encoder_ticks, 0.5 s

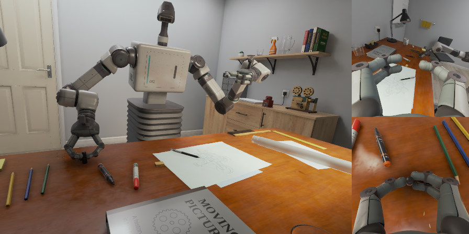R joints -10 45 18 113 -141 58 -74, 545 -461 766, 66 -10 -75, -15 -99 0, 8, tips 0 -15 129, 12 9 130, -12 11 131. L joints 38 28 -6 118 98 -71 64, 596 103 1073, 21 -97 -14, -96 -23 17, 32, tips 0 25 129, 12 -23 130, -12 -23 130. Torso joints 192. Camera 1185 -468 1062, -86 46 -22, 46 88 7
1937,2566,2258,3338,439,2704,1201,8,0,-15,129,12,9,130,-12,11,131,2475,2365,1979,3389,3159,1237,2781,32,0,25,129,12,-23,130,-12,-23,130,192

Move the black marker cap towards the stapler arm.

1921,2591,2294,3393,477,2742,1201,0,0,-11,128,12,7,130,-12,7,129,2475,2365,1979,3389,3159,1237,2781,32,0,25,129,12,-24,130,-12,-24,130,192
